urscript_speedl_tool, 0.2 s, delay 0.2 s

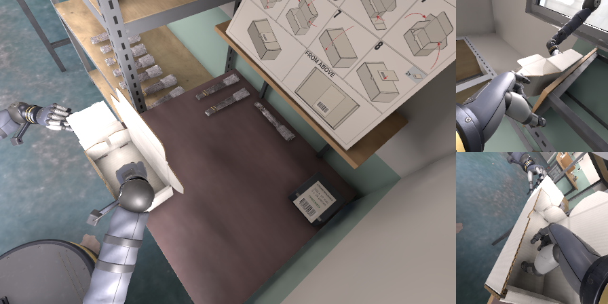R -187 730 249, 8 99 6, -58 0 81, 31, tips 16 14 124, 16 77 125, 6 43 74, -10 40 66, -21 39 59. L -413 754 453, 93 36 -8, -31 90 31, 62, tips 15 4 125, 15 -104 123, 6 -43 74, -10 -40 66, -21 -39 59. Base. Camera 1528, 11 88 46, 99 -13 0

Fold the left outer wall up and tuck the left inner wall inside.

speedl(in_tool([0.000, 0.000, 0.000, 0.00, 0.00, 0.00]), a=5) # right
rq_move(171) # right
set_thumb([-0.005, -0.010, 0.002]) # right
set_index([0.000, 0.013, 0.002]) # right
set_middle([0.000, 0.000, 0.000]) # right
set_ring([0.000, 0.000, 0.000]) # right
set_little([0.000, 0.000, 0.000]) # right
speedl(in_tool([-0.003, -0.001, -0.001, 0.00, 0.00, 0.00]), a=5) # left
rq_move(87) # left
set_thumb([0.000, 0.000, 0.000]) # left
set_index([-0.005, 0.018, 0.008]) # left
set_middle([0.000, 0.000, 0.000]) # left
set_ring([0.000, 0.000, 0.000]) # left
set_little([0.000, 0.000, 0.000]) # left
set_base([0.000, 0.000, 0.00])
